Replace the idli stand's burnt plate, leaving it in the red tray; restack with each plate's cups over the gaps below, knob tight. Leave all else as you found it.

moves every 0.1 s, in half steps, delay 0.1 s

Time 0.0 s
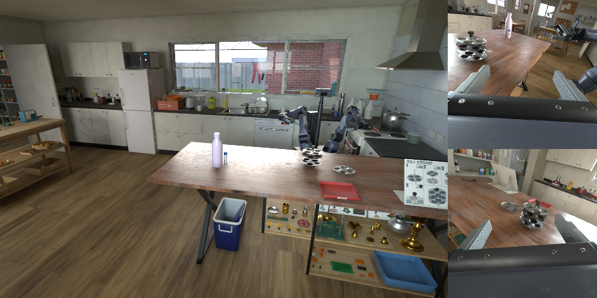C520 R680651868538507408413468462110e725636960 L798658850401507484484490598110e854629934

hold
R500496500 L500496500
R500488500e500490500 L500488500e500490500
R500478500e500476500 L499478502e500476500
R501468503e500466500 L499468502e500464500
R501460503e500460500 L502460501e500460500
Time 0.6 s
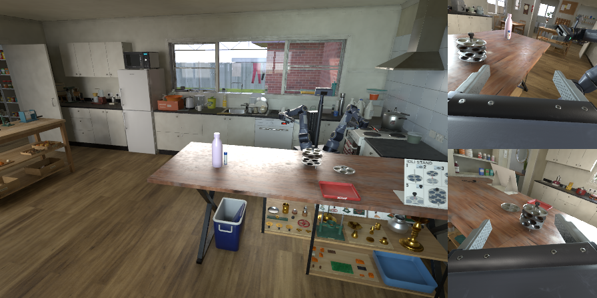C520 R680648868538507408413468462110e725633960 L798654850401507484484490598110e854627934

R500450500e502458501 L502450501e499458502
R500448500e500460500 L500450500e501458503
R500450500e502458501 L499450502e501458503
R502458501e500458500 L502456501e500458500
R500458500e500458500 L500458500e500458500
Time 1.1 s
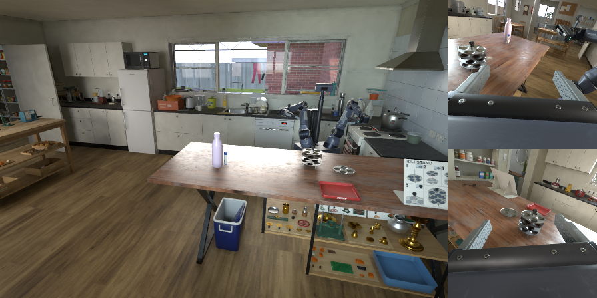C520 R680635868538507408413468462110e725622960 L798641850401507484484489598110e854616934

R499460502e500458500 L500462500e501460498
R499460502e500458500 L500460500e500458500
R502458501e500458500 L500456500e500458500
R500454500e500458500 L499454502e500458500
R500460500e500460500 L502462501e500460500
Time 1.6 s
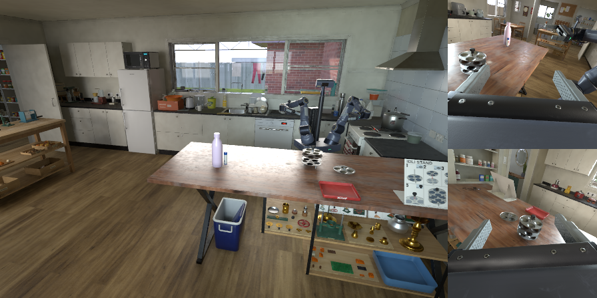C520 R680623868538507408413468462110e725611960 L798630850401507484484490598110e854604934

R500460500e500460500 L499460502e500460500
R499460502e500460500 L500458500e500460500
R499458502e500458500 L500458500e500458500
R502460501e500460500 L499462502e498458499
R502460501e500460500 L500460500e500458500
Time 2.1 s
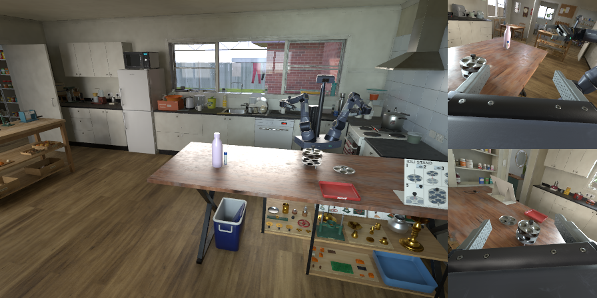C520 R679612868538507408413468462110e725600960 L798619850401507484484490598110e854593934

R500458500e500458500 L500456500e500458500
R500460500e500458500 L502460501e500458500
R500460500e500458500 L499460502e500458500
R499464502e500458500 L502464501e501458498
R499472502e497462501 L500472500e500462496
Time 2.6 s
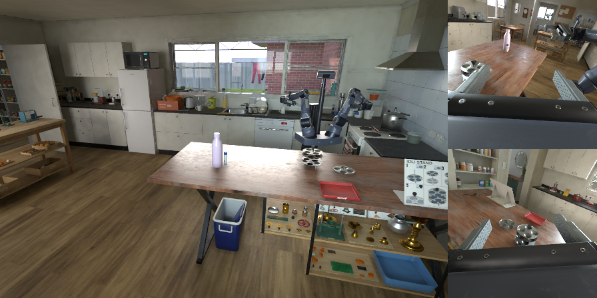C520 R680601868538507408413468462110e725588960 L798608850401507484484490598110e854582934

R502484501e499478502 L500484500e499478497
hold
hold
hold
hold
hold
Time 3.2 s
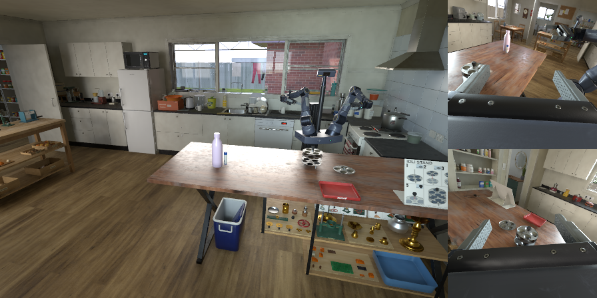C520 R680599868538507408413468462110e725583960 L798605850401507484484490598110e854577934

B505496493
B514488478
B525477460
B534469447
L491502492 B539465440
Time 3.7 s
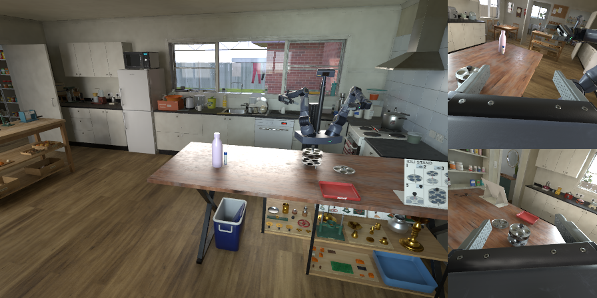C520 R669598868530507405410468470110e722583957 L785605841401507493492490599110e850577922

B540463437
B538464438
B531471449
B523480464
B512490482
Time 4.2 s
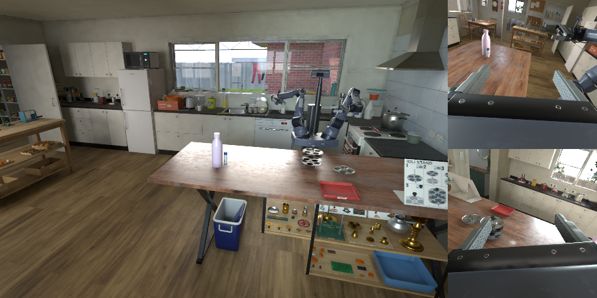C520 R638599869509507401406468489110e710583946 L746606818401507514513489599110e827577884

hold
hold
hold
hold
hold
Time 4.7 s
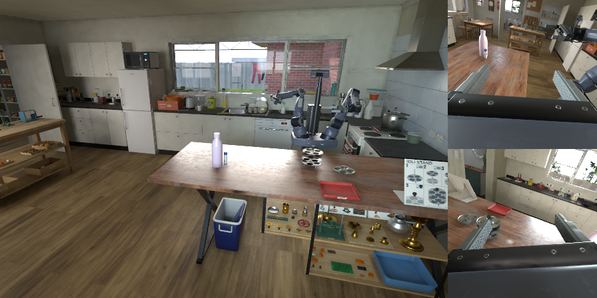C520 R637599871507507400406468491110e709583944 L744605818402507516515490598110e824577879

hold
hold
Re499506509
Re495522536
Re487536562
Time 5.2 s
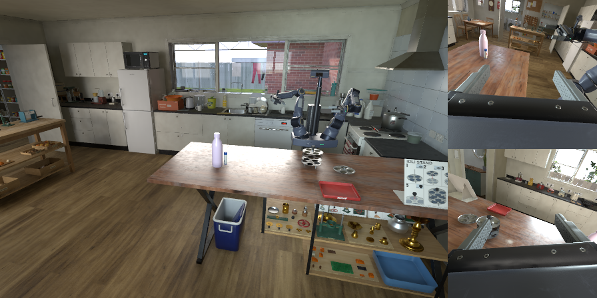C520 R637599870507507401406468491110e709584945 L744605817401507516515490598110e824577879

Re483544569
Re479550567
Re474554564
Re470556559
Re469556553
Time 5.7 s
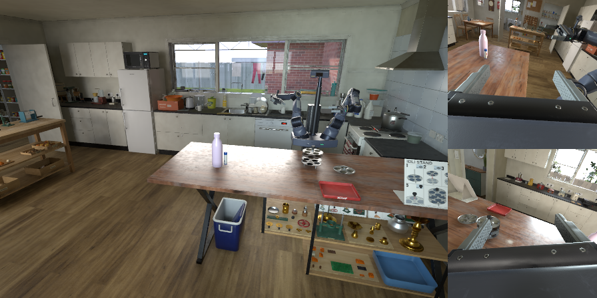C520 R637599871507507401406468491110e703596962 L744605817402507516515490598110e824577879

Re465556547
Re462558545
Re459558538
Re457556533
Re456556527
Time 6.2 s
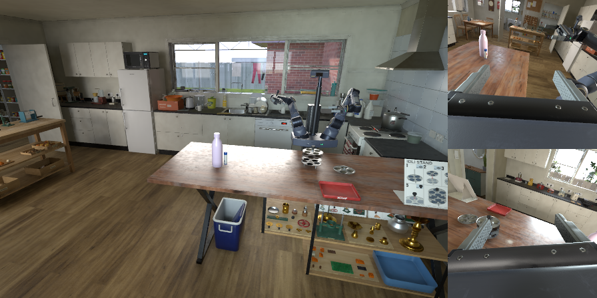C520 R637599871507507401406468491110e693611975 L744605818402507516515490598110e824577879

Re456556523
Re454556519
Re451556516
Re452556511
Re452554507
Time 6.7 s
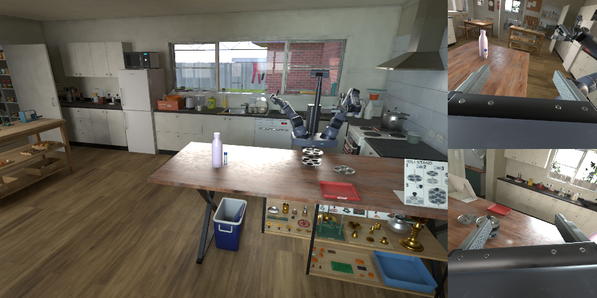C520 R637599871507507400406468491110e681627981 L744605818402507516515490598110e824577879

Re451550501
Re451548497
R504502498502500501460e453544493
R508508486504500500460e472516493
R516516470511500502460e490486494
